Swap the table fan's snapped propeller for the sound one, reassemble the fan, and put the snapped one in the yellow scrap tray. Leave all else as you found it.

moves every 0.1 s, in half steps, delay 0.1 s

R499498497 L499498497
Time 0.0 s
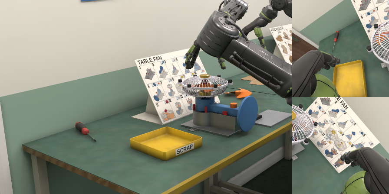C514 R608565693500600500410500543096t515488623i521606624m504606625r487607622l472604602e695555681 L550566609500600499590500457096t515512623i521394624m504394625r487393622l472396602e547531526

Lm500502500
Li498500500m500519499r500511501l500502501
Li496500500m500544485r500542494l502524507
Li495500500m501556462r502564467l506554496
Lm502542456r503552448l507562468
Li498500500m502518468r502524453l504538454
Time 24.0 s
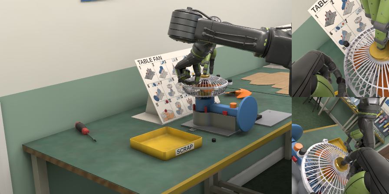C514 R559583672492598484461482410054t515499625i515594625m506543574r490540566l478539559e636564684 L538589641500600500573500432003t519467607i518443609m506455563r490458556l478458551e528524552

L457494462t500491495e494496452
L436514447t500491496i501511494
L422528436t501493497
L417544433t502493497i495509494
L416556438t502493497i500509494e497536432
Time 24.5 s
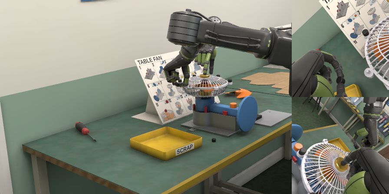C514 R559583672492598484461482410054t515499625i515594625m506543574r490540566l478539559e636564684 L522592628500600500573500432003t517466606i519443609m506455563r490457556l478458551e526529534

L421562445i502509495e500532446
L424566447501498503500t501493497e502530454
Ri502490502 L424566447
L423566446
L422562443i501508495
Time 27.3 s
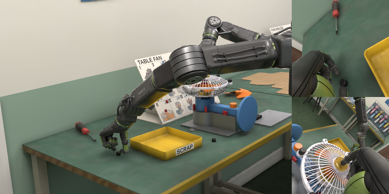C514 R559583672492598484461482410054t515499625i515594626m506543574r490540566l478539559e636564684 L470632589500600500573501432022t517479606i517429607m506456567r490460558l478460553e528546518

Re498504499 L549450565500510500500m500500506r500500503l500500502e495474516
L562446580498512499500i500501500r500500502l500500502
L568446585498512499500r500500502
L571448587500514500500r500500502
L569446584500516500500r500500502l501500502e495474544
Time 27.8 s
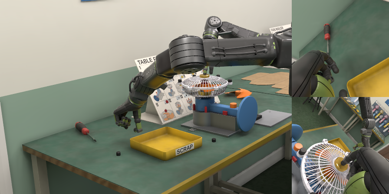C514 R559583672492598484461482410054t515499625i515594625m506543574r490540566l478539559e636564684 L485619608500600500566500425023t517479607i517428607m506456574r490460563l478461557e526539525

L567444583500520500500r500500502e496468549
L565440582500524500500r500500502
L568438581500528500500l500500501
L567436578500532500500
L565434577500536500500
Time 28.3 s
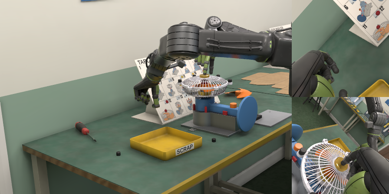C514 R559583672492598484461482410054t515499625i515594625m506543574r490540566l478539559e636564684 L503603631499600500548500412022t517479607i517428607m506456574r490460566l479461559e526532538

L564430576501538498500e506474555
Ri501491501 L564432576501540498500
L562442575500540500500
L560456571500542500500
L550484563500544500500
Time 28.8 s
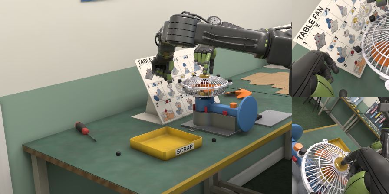C514 R559583672492598484461482410054t515499625i515595625m506543574r490540566l478539559e636564684 L520586652500600500513500401023t517479607i517428607m506456574r490460566l479461559e528528554

L542510558500544500500
L533520546500538500500
L526516534502528501500e512520545
L515508518502516501500
hold
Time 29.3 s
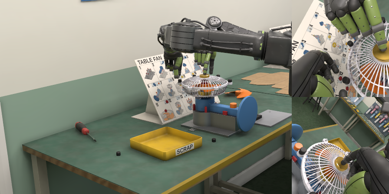C514 R559583672492598484461482410055t515499625i515595625m506543574r490540566l478539559e636564684 L530588665500600500478499402023t517479607i517428607m506456574r490460566l479461559e530535567

Ri501489502
hold
L498502499t501495500i501505500
L499514497500498500500
Ri501489501 L502524497500496500500
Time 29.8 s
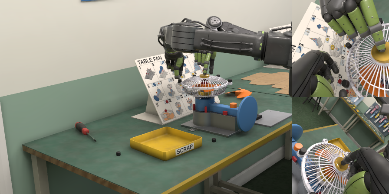C514 R559583672492598484461482410055t515499625i515595626m506543574r490540566l478539559e636564684 L530589665499600500477500403019t517477607i517430607m506456574r490460566l479461559e530535567

L499524497t500498500i500505501
L499518497
L501510498t500498500i500505500
Ri501489501 Lt500497500i501506500
Lt500497500i501506500
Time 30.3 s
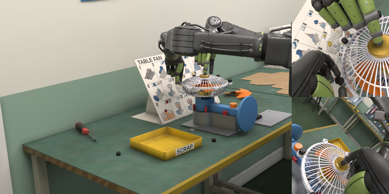C514 R559583672492598484461482410054t515499625i515595626m506543574r490540566l478539559e636564684 L530594665500600500479500402012t517473607i518437608m506456574r490460566l479461559e530537567

Lt500496500i501505500
Lt500496500i500500499
Li500500499
Lt500496499
Lt500499498i500504498
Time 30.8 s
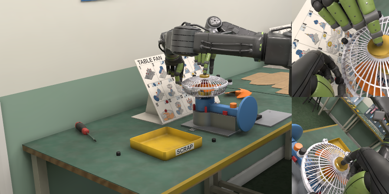C514 R559583672492598484461482410054t515499625i515595625m506543574r490540566l478539559e636564684 L530594665500600500479500402005t517467607i518440608m507456574r490460566l479461559e530537567

Lt501493495i502510495m500500498r500499498l500500498
Lt502487492i503516491m500500497r500500497l501500497
Ri501488501 Lt502484492i503516491m500500497
L501496498t502484491i503517490m500500497r500500497l501499497
L503494499t501483491m500500497r500500497
L503492499m500500497l500500498
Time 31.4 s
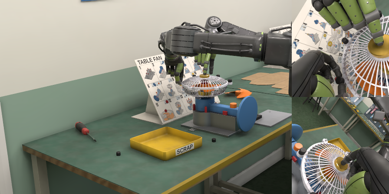C514 R559583672492598484461482410054t515499625i515595625m506543574r490540566l478539559e636564684 L530594665500600500479500402005t518467607i519441608m507456570r490460562l479460556e530537567

L501490498m500500497r500500497l500500498
L503486499
L502484501m500500497r500499497l500499498
L503484499
L503484499t502483489m500500497l500499498
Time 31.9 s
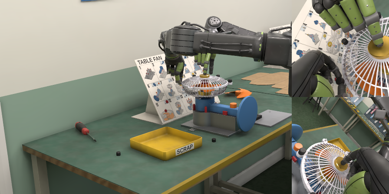C514 R559583672492598484461482410054t515499625i516595625m506543574r490540566l478539559e636564684 L530593665500600499479499402005t517468608i518441609m507456565r490459558l479460553e530537567

Li504517488m500499498r499499498
Lt502484492i504517489l500499499
hold
Ri501488502 Lr500498499
hold
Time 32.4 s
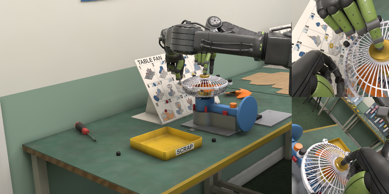C514 R559583672492598484461482410054t515499625i515595625m506543574r490540566l478539559e636564684 L531591665499600500479500402001t517465605i518443608m507455563r490458556l478458551e530536567

Ri501487502
Ri501487501 L501502498
hold
L500500500
hold
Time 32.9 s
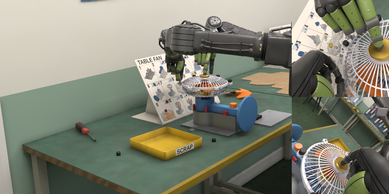C514 R559583672492598484461482410054t515499625i515594625m506543574r490540566l478539559e636564684 L530592665499600500479500402001t517465606i518443608m507455563r490457556l478458551e530536567

hold
R500508496508498495500 L501486498t501488494i503515492
R498496492 L497474493500496500500t501490495i502513493
R497478493508498495500 L478472475500484500500t501491496i502512493
R500464496505502496500 L460480450500472500500t502492496i500511493e486476450
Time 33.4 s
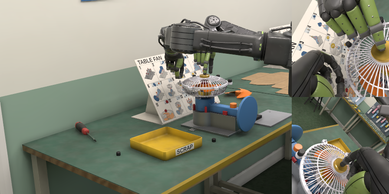C514 R559581671494599486462485409049t515499625i516584626m506543574r490540566l478539559e634562683 L528588663499600500484500401000t516465606i526444608m507455563r490457556l478458551e529534564

R503464490503522499500i500505500 L449496427501466498500t503493497i495509494e484476427
R508474491503544499500i499510499e544510524 L440512410501464498500t504493497i495508494
R511486493504562498500i499511499 L443530402500472500500i499508495
R511492493503574499500 L451544403499482502500t502493497
R511496493501576498500 L457554401498490499500i502508496
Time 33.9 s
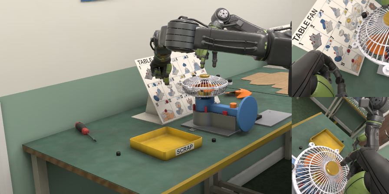C514 R560575670491599492426488434054t515499625i515593626m506543574r490540566l478539559e646565689 L513593639500600500512500401003t518466607i518443608m507455563r490457556l478458551e525532540

R510496492501570498500 L463556403498496499500e499530420
R507496492501556498500 L463556403e504526428
R506496494498544499500 L464558401e509526428
R507498497499534497500 L463558403500498500500
R507498497501530498500 L462556404500496500500
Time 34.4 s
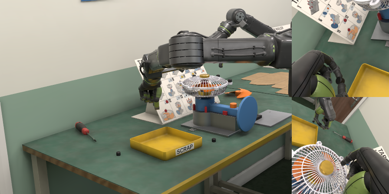C514 R561575668490599497403490478054t515499625i515594626m506543574r490540566l478539559e653566692 L503609612500600500514500401003t518466607i519443608m507455563r490457556l478458551e527540519

R507498497501530498500 L459554402499494502500
R508500495499534497500 L459550402499492502500
R511502493499544497500 L455548405500490500500
R516506489500556496500 L451548403500486500500
R518510485500566496500 L453548408499486502500
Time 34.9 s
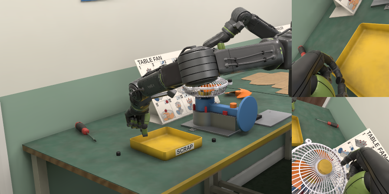C514 R563576667493600501402492517054t515499625i515594626m506543574r490540566l478539559e652565691 L490624586500600500523500403003t518466607i519443608m507455563r490457556l478458551e533547504

R521514480500574496500 L455552416499486502500e511512481
R524514480498576496500e455490485 L469552446500490500500e502514501
R525516478498578496500e453468488 L484550472500494500500e493518512
R530520478496578495500e452446490 L496536491
R530518478496578495500e454422491 L501518498499500502500
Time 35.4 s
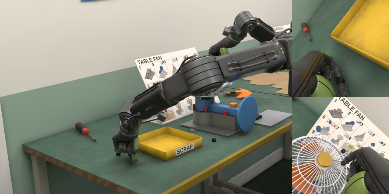C514 R569580661497600502437496577054t515499625i515594626m506543574r490540566l478539559e641559688 L483638572501600500530500405003t518466607i519443608m507455563r490457556l478458551e534551503

R532520478498578496500e455388489 L504506500
R531518479498578496500e457376479
R530516481497578498500e457396467
R528514482498572499500e462424466
R523512486498556499500e473458474
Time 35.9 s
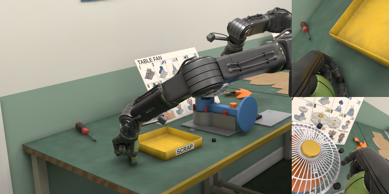C514 R577586655499600501503499600054t515499625i515594626m506543574r490540566l478539559e631532682 L482639572500600500530500405003t518466606i520443608m507455563r490457556l478458551e534552503

R515508490498538499500e481480481
R508504495498520499500e488490488
R504500498
R503498499
hold
hold
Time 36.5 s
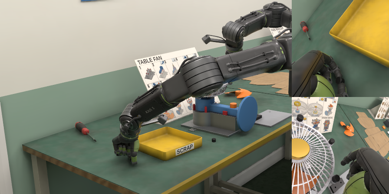C514 R579587654500600500521500598054t515499625i515594626m506543574r490540566l478539559e628530680 L482639572500600500530500405003t518466606i520443607m507455563r490457556l478458551e534552503

hold
R504500500
R505500503
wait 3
R503498499t500506498i500492495 Lt500496499i500504499
Rt500510492i500489489e499488497 Lt500501500i500501500
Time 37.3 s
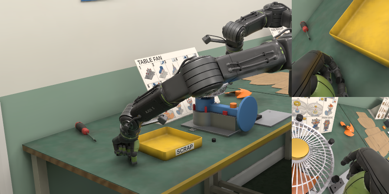C514 R579587654500600500521500598052t515501624i515592625m506543574r490540566l478539559e629530680 L483639572500600500530500405003t518467606i519443608m507455563r490457556l478458551e534552503

Rt500512486i501487482 L504500500t500502500i500498500
Rt501511484i502490486 L503498499t500504501i500496500
Rt501511489i501491493 L504480500t499510500i499488500m500501503r500501502l500501501
R503498499499500502500t500504498i500497499m500500499 L507460504500502500500t496522504i496474503m500501507r500504503l501503503
Rt500512497i501489497m500500497r500500498l501500498 L518446520502506501500t498521512i496470515m500502507r500501505l501502505
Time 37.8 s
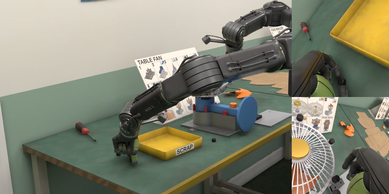C514 R579587654500600500521500598025t516518608i516574608m506543574r490540566l478539559e629528680 L483635573500600500529500404020t517478608i518430609m507456566r490458557l478460552e534550501

Rt500503499i500499500m500501500r500500501l501500500 L532442540504512500500t498522516i497475516m500501507r500501504
Rt501510496i502490497m500500499r500500499l500500499 L545436560504520500500t501514512i499488511m500500505r500499505l500500502
Rt500498500i499504502m500500502r500500501l500500501 L552432572503524499500t500507506i500497504r500501505l500499503
Rt500497500l500500501 L557430579503526499500
L559432580502528501500t500501501r500500502l500500503
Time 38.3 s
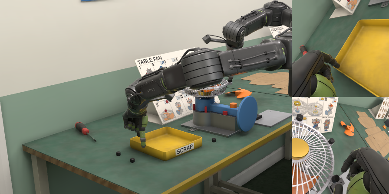C514 R579587654500600500521500598018t516524606i517571608m506543574r490540566l479539559e629528680 L494618589500600503511503401054t516500624i515405625m507456574r490460565l478460558e533546503

Ri500502500 L559432580502528501500t499501500r500500501e481480540
Re498498496 L558432577503528499500e481478547
L560430578503530499500e481480551
L559432576503532499500e481482559
L558426577503534499500
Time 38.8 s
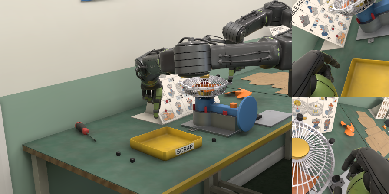C514 R579587654500600500521500598021t516521606i517573608m506543574r490540566l479539560e629528680 L509599611500600505483505402055t515501625i515406626m507456574r490460566l478461559e528541515

L559430576501534498500
L559426576503534499500
L559428573504534498500
L563428573504538498500e495478586
L563434573503542499500e500476596
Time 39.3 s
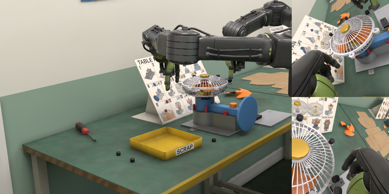C514 R579587654500600500521500598021t516521606i517573608m506543574r490540566l479539560e629528680 L525581632504600506451508413055t515501625i515406626m507456574r490460566l478461559e525535535

L560448571504542498500e506486595
L557472565505542496500e511500591
L557500560505546496500
L556522558505548496500
L546524547502540497500
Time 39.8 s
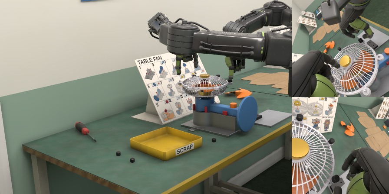C514 R579587654500600500521500598021t516521606i517573608m506543574r490540566l479539560e629528680 L540576650510599507420513442055t515501625i515406626m507456574r490460566l478461559e528536562

L534518532501528498500
L521508515501516498500
hold
hold
hold
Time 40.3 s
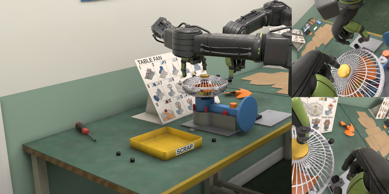C514 R579587654500600500521500598021t516521606i517573608m506543574r490540566l479539560e629528680 L545578654513599506412514454055t515501625i515406626m507456574r490460566l478461559e531539570

hold
hold
L503496499
hold
L503496499
hold
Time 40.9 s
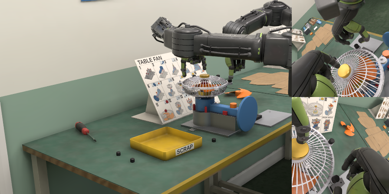C514 R579587654500600500521500598021t516521606i517573608m506543574r490540566l479539560e629528680 L545578654513599506413514454055t515501625i515406626m507456574r490460566l478461559e531539570

hold
L503510499
L503522499501500503500
L501526498
L499522497e500506500
L499518495
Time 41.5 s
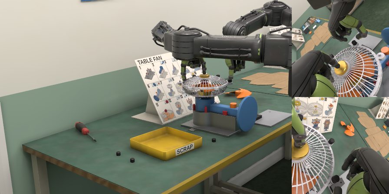C514 R579587654500600500521500598021t516521606i517573608m506543574r490540566l479539560e629528680 L544583654512599507413514454056t515501625i515405625m507456574r490460566l478461559e531540570

L499516495
L498520496i501503500
L499522497
L501522498i501507501
L503520499495500504500i502509502
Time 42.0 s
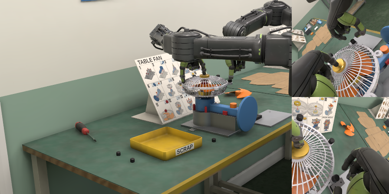C514 R579587654500600500521500598021t516521606i517573608m506543574r490540566l479539560e629528680 L543584653514599509413517454058t515501625i514400624m507456574r490460566l478461559e530542569

Li502510503
Li502512503
R502500501t501505500i501495500 L503518499i502513503
R502512504500498500500e499496497 Li502513502
R502524504i500495500e497488493 Li502514502
R501524503500498500500i500495500e497488493 Li502515502
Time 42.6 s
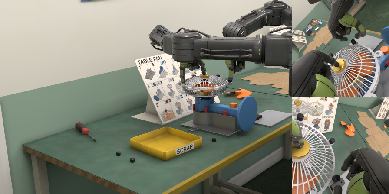C514 R579589655500600500520500598015t517525606i518568608m506543574r490540566l479539560e629527679 L544584654515598509413518454057t515501625i514401624m507456574r490460566l478461559e530542569

R502516501500498500500t500501500i500495500e498492496 Li502515502
R502508501t500502500i501495500e500498500 Li502516502
Rt500503500i500495500e500498500
Rt500504500i500495500 Li502517502
Rt500504500i500495500 Li502518502
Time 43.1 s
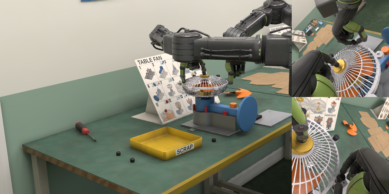C514 R579593655500600500519500598009t517528606i518562608m506543574r490540566l479539560e628525678 L544584654515598509413518454057t515501625i515402625m507456574r490460566l478461559e530542569

Rt500504500i500495500
Rt500503500i500500499 Li502519502
Rt500500499i500498498
Rt501506496i502492495m500500498r500500498l500500499 Li502519502
Rt502512493i503486492m500500497r500500497l501500497 Li502520502
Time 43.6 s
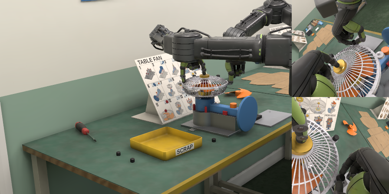C514 R579593655500600500520500598005t517532606i518560608m506543574r490540566l479539560e628525679 L544584654516598509413518454056t515501625i515403625m507456574r490460566l478461559e530542569

Rt502515492i503484491m500500497
Rm500500497r500500497l501501497
R500498500t501516492i502484491m500500497r500500497l501500497e500486496 Li502519501
R500494500m500500497e501478494
R500492500m500500497r500500497l500500498e501478494
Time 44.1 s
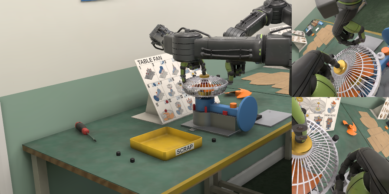C514 R579593655500600500519500598002t518533606i519558608m506544569r490540561l479539555e628523678 L544584654516598509413518454056t515501625i515405625m507456574r490460566l478461559e531542569

R500490500e501480494
R500488500m500500497r500501497l500500498e501482494
R500486500e503484495 Li501519501
R500490500m500500497l500501498
Li502519501
